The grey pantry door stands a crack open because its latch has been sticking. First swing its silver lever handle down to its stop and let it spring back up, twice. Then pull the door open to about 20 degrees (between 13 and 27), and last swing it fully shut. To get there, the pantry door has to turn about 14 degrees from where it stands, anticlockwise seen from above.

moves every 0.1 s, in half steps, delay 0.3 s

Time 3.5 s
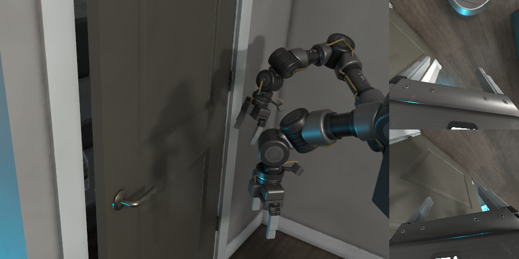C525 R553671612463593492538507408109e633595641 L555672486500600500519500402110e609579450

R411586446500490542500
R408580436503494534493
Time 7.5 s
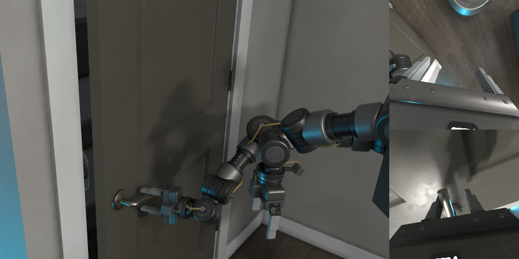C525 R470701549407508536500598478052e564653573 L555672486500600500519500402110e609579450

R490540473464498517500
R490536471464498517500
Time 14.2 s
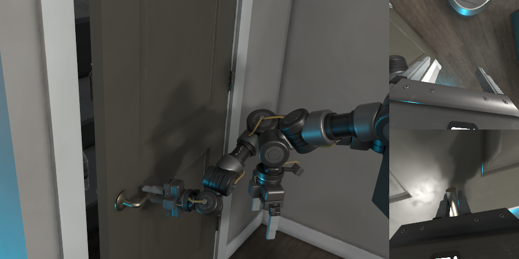C525 R472694549407510536508599494019e564646579 L555672486500600500519500402110e609579450

R585506470504486497500
R583506472504486497500
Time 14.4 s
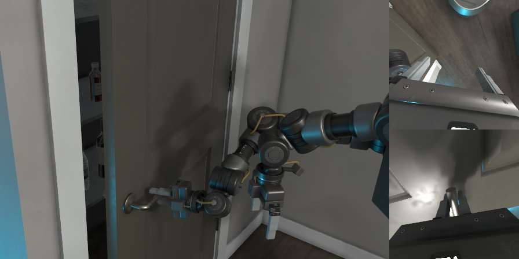C525 R479694546406510532509599494019e565645582 L555672486500600500519500402110e609579450

R580506477504486497500
R574506479504486499500
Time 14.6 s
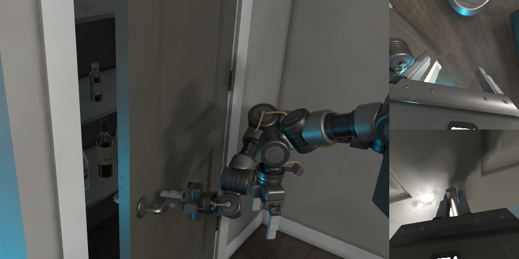C525 R488694542404510527509599494019e565644585 L555672486500600500519500402110e609579450

R559506486504488499500
R539506490504492497500
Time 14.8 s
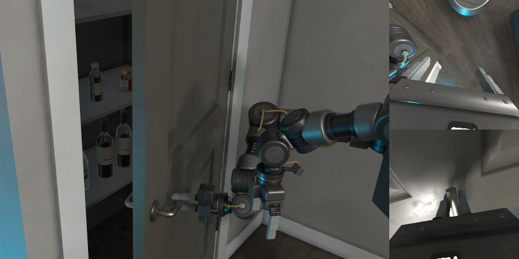C525 R497694539403510522509599495019e566643587 L555672486500600500519500402110e609579450

R518506495
hold
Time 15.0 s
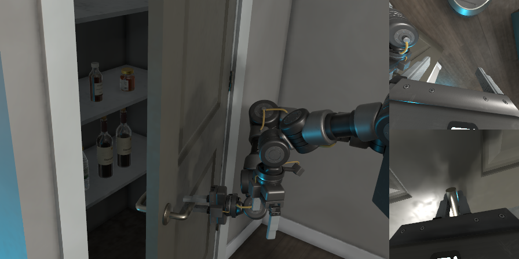C525 R505694537402510518509599495019e566642588 L555672486500600500519500402110e609579450

hold
hold
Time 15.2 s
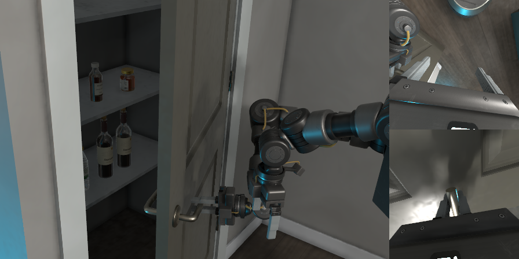C525 R510694536402510514509599495019e566641589 L555672486500600500519500402110e609579450

hold
R486506504504502499500
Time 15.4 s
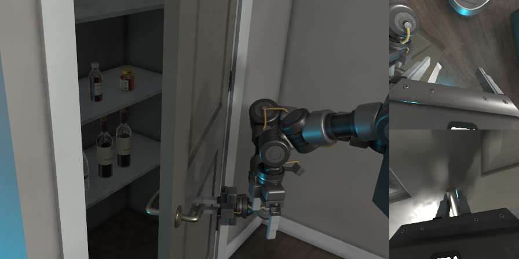C525 R511694536402510514510599496019e567642589 L555672486500600500519500402110e609579450

R467506509504504499500
R437506515504510497500
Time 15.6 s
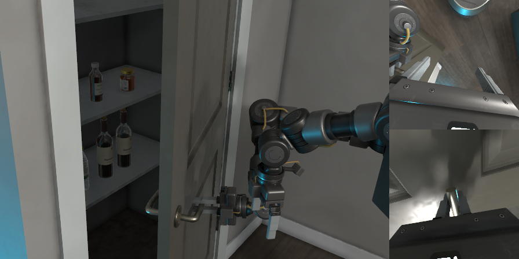C525 R510694536402510514510599496019e567642589 L555672486500600500519500402110e609579450

R418506522504512497500
R405506528504516497500
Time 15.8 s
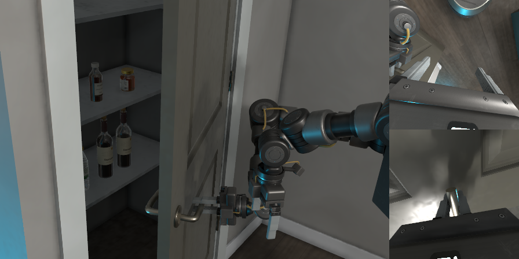C525 R509694536402510515509599496019e566642588 L555672486500600500519500402110e609579450

R402506532504516499500
R404506534504516499500
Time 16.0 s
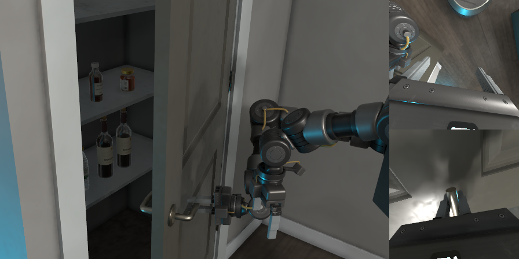C525 R505694537402510518509599495019e566642588 L555671486500600500519500402110e609579450

R408506535504516497500
R411506539502516498500
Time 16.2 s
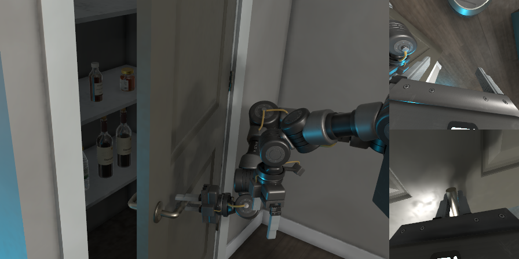C525 R492694541404510525509599495019e566644585 L555672486500600500519500402110e609579450

R413506541502516498500
R421506540504514497500
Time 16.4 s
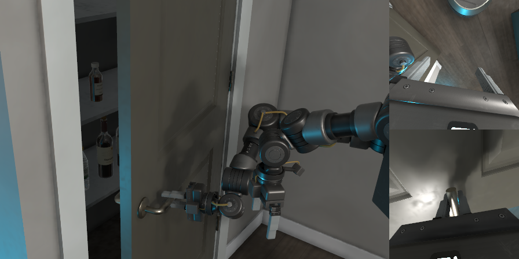C525 R484694544405510529509599495019e565644584 L555672486500600500519500402110e609579450

R434506534504512497500
R457506522502508498500
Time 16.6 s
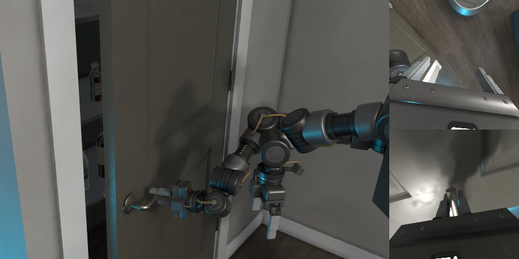C525 R472694549407510536508599494019e564647578 L555672486500600500519500402110e609579450

R474506514502506498500
R485506506
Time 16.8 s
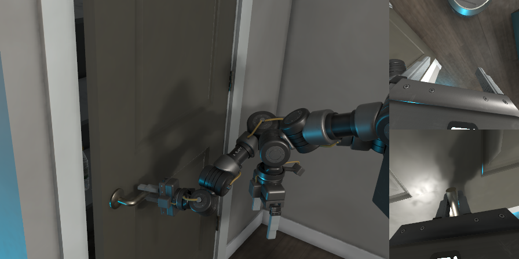C525 R466694552409510540508599494019e564648575 L555672486500600500519500402110e609579450

R489506506504502497500
R488506504504502497500
